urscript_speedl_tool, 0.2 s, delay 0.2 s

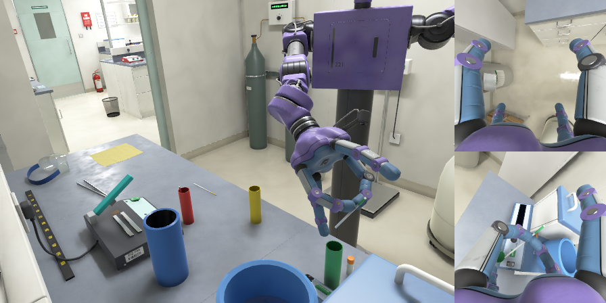R 211 347 482, 31 52 -79, -93 0 -36, 0, tips 0 -8 163, 121 0 175, 0 8 163, -140 0 161. L 710 157 756, -5 83 -56, -100 0 10, 195, tips 0 110 179, 110 0 179, 0 -110 179, -110 0 179. Camera 587, -3 40 91, 100 8 0

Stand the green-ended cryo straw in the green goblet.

speedl(in_tool([-0.082, -0.001, 0.023, 0.00, 0.18, 0.00]), a=5) # right
rq_move(255) # right
set_thumb([0.000, 0.000, 0.000]) # right
set_index([0.000, 0.000, 0.000]) # right
set_middle([0.000, 0.000, 0.000]) # right
set_ring([0.000, 0.000, 0.000]) # right
speedl(in_tool([0.000, 0.000, 0.000, 0.00, 0.00, 0.00]), a=5) # left
rq_move(0) # left
set_thumb([0.000, 0.000, 0.000]) # left
set_index([0.000, 0.000, 0.000]) # left
set_middle([0.000, 0.000, 0.000]) # left
set_ring([0.000, 0.000, 0.000]) # left
